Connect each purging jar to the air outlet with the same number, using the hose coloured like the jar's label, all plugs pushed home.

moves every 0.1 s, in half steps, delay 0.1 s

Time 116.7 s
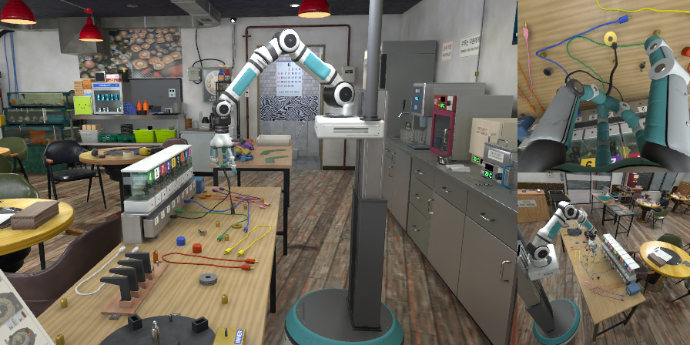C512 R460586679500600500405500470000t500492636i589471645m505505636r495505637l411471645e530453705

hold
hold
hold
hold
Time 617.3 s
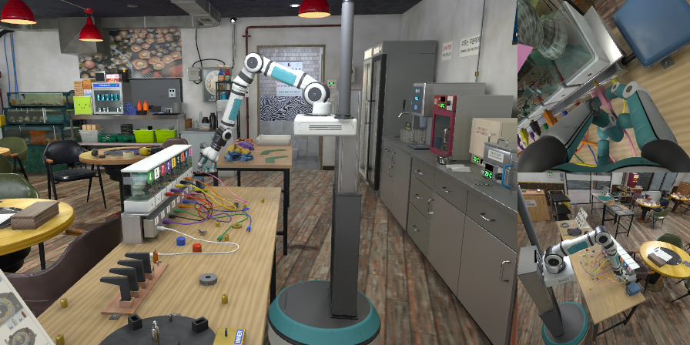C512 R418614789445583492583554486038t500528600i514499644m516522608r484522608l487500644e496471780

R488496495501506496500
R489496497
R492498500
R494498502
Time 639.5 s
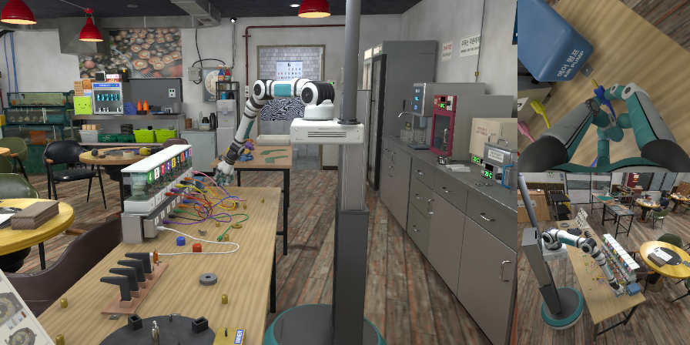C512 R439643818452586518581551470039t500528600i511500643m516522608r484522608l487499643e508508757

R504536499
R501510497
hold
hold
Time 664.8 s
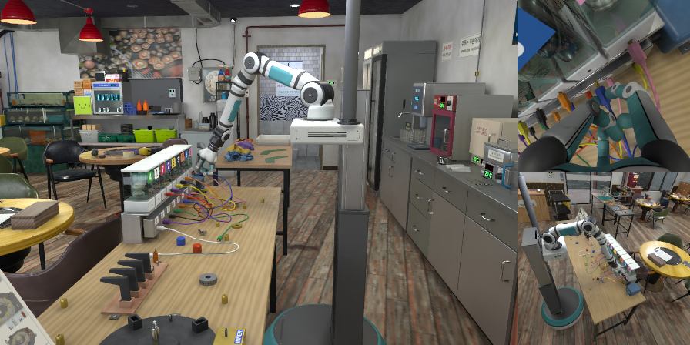C512 R417613769447584503584554494039t500528600i513499644m516522608r484522608l487498644e497474734

hold
hold
hold
hold
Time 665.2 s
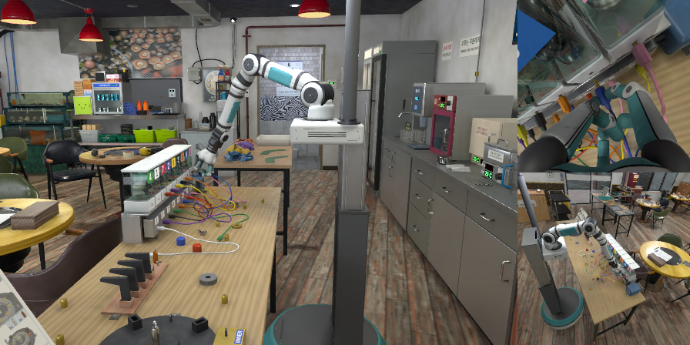C512 R416614769446584503584554494039t500528600i513499644m516522608r484522608l487498644e496476734

R500498500
R501498502
hold
hold
hold
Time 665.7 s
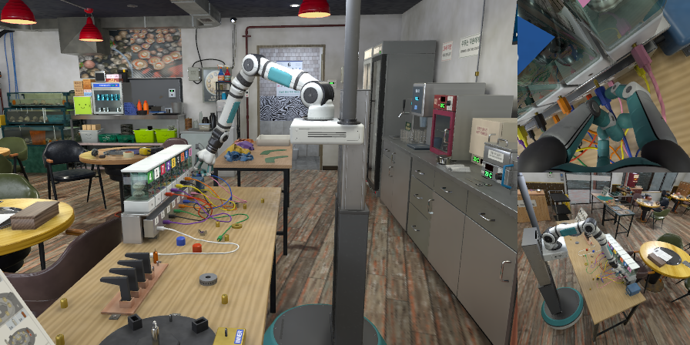C512 R416614769446584503584554494039t500528600i513499644m516522608r484522608l487498644e496476734

R496500499503496501500
R491500499503492503500
R491500499
R494498500
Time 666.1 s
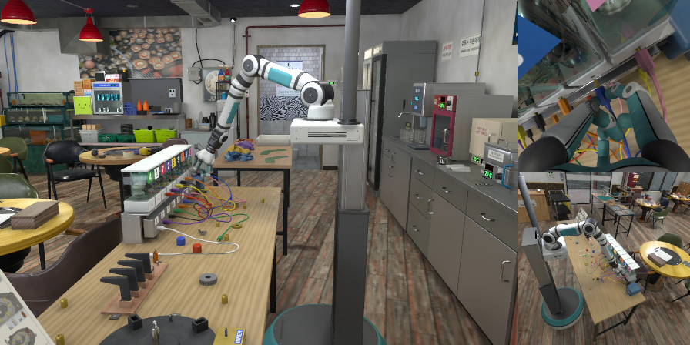C512 R414614769445584503584555497039t500528600i513499644m516522608r484522608l487498644e496477734

R493498498
R493498498
R495498497499498511500
R497496499500498519500
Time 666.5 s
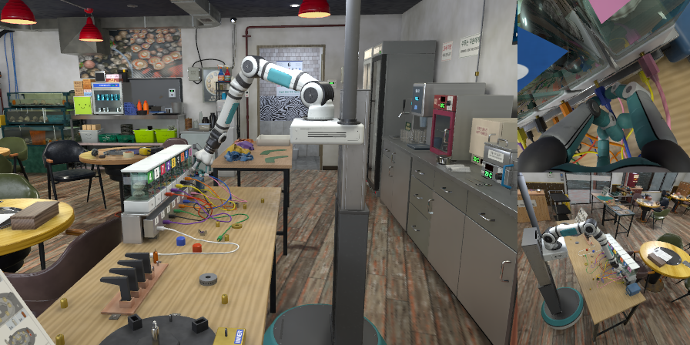C512 R412614769444583502583556497039t500528600i513499643m516522608r484522608l487498644e495478734

R497496503
R494496502501500504500
R494496500
R493496498
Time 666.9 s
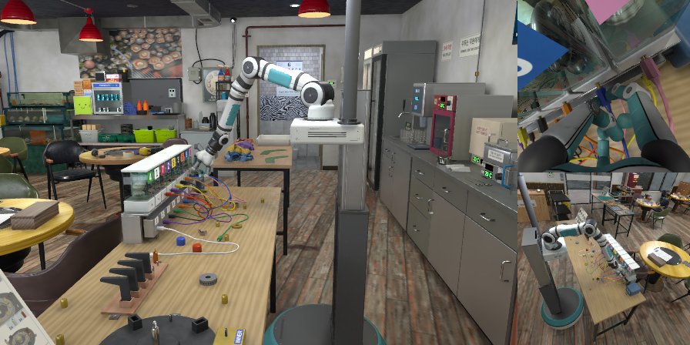C512 R412614769438579502579562498039t500528600i513501643m516522608r484522608l486500644e495479735

hold
hold
hold
R494496500
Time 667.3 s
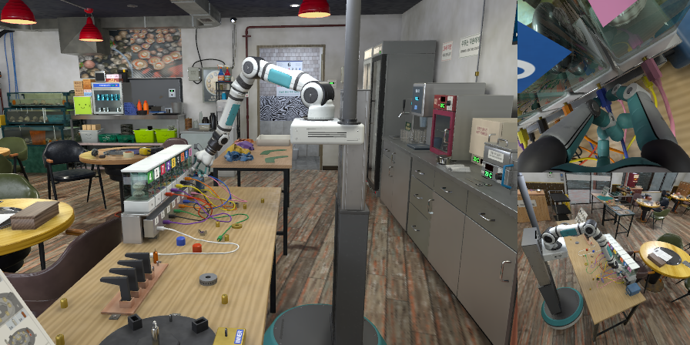C512 R411614769438579502579562498039t500528600i513502643m516522608r484522608l486501644e495479735

R490496501
R490496501
R489498499501500502500
R489498499
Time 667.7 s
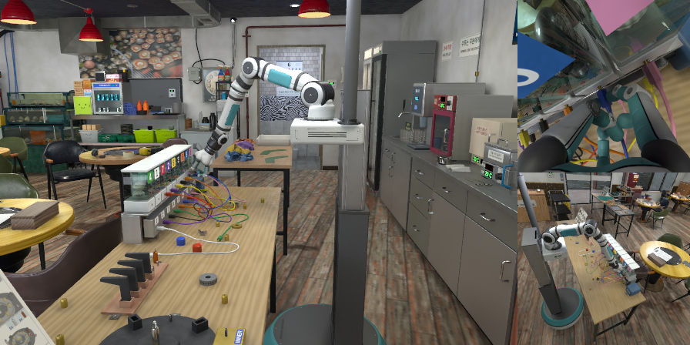C512 R410614769438579502579562498039t500528600i512503642m516522608r484522608l486502643e495480735

R490496501
hold
hold
hold
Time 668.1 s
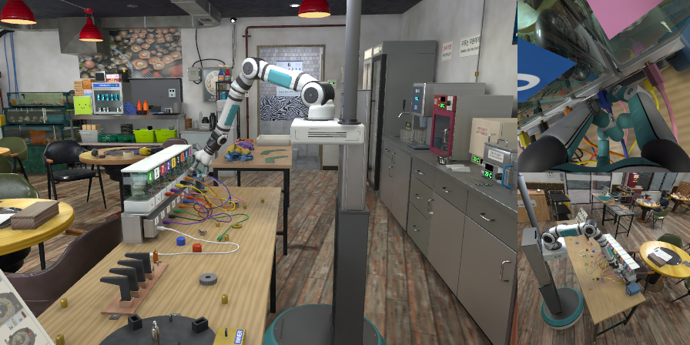C512 R409613769438579502579562498039t500528600i512504642m516522608r484522608l486503643e495480735

Ri508496500l492496500
Ri508495500l492495500
Ri508494500l492494500
Ri509495501l491495501
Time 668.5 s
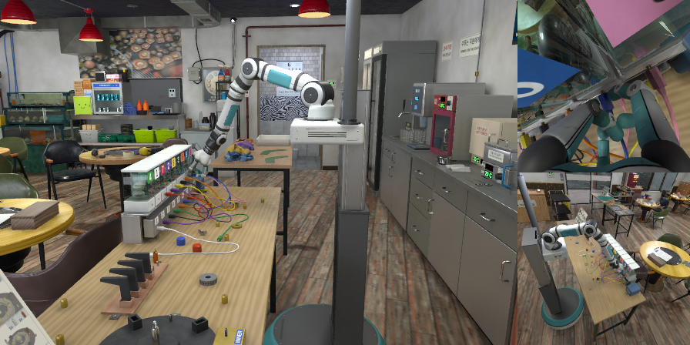C512 R408613769438578502578562498039t500528600i517501641m516522608r484522608l481500642e494480735

Ri504495503l498496502
Ri500496504l502497503
Ri496498503l505498502
Ri496499502l504499502
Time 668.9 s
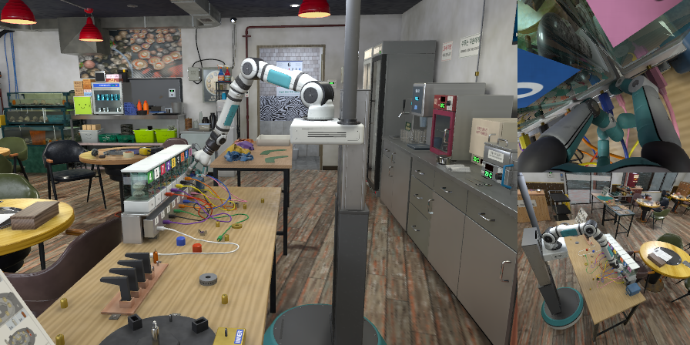C512 R408613769438578502578562498039t500528600i522495645m516522608r484522608l477495645e494480735

Ri494498502
Ri494497501
Ri495496502
Ri499494501
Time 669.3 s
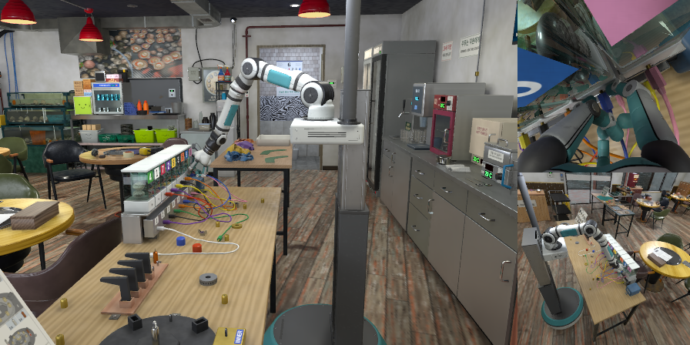C512 R408613770438578502578562498039t500528600i515495646m516522608r484522608l480494646e494480735

R503492497i504493501
R518468490i508493500
R534440481500496500500i508495500
R546432461499484498500i506501499
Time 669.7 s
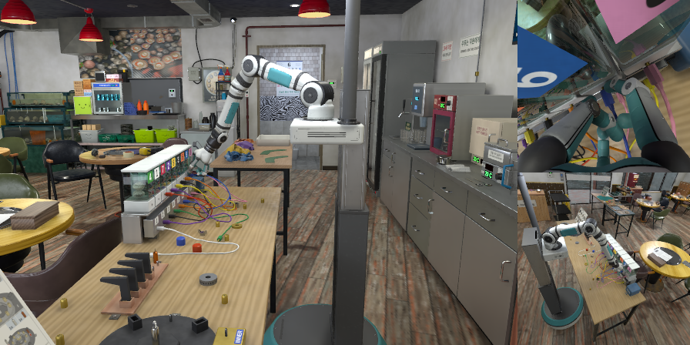C512 R412607768438578502578562499039t500528600i520489647m516522608r484522608l481494646e497473734

R550440438499470498500i501504500
R546460419499464498500i498504500
R540476406501462496500
R538488398501462496500
